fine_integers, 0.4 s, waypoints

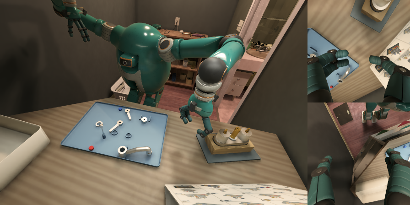R 291 -241 310, 0 1 -100, 0 100 1, 126, tips 0 -75 146, 12 74 147, -12 74 147. L 397 549 153, 0 2 -100, 45 89 1, 43, tips 0 31 129, 12 -30 130, -12 -29 130. Base. Camera 783 594 545, -67 -39 -63, -55 83 7
29089,-24106,30988,-22,-31401,-172,12610,0,-7490,14558,1151,7365,14673,-1151,7365,14673,39668,54896,15253,-7314,-30465,-264,4332,0,3103,12901,1152,-2952,13035,-1152,-2927,13003,0,0,0

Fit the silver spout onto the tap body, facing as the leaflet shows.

29089,-24098,30967,-23,-31397,-181,12610,0,-7487,14560,1152,7360,14675,-1151,7360,14675,49541,43288,12372,-2628,-31320,-158,4345,0,3055,12918,1151,-2974,13017,-1151,-2956,13013,2,-1,0
